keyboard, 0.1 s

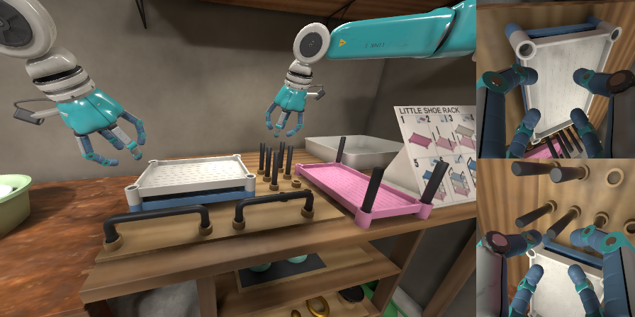R 126 79 481, -13 91 39, -46 29 -84, 42, tips 0 -27 123, 28 0 123, 0 28 123, -27 0 123. L -237 97 325, 9 87 49, -85 -18 49, 50, tips 0 32 123, 32 0 123, 0 -32 123, -32 0 123. Base. Head -21 20. Camera 277, 0 34 94, 100 0 0

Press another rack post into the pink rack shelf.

R> d7 f5 w19 i2 j1 x1
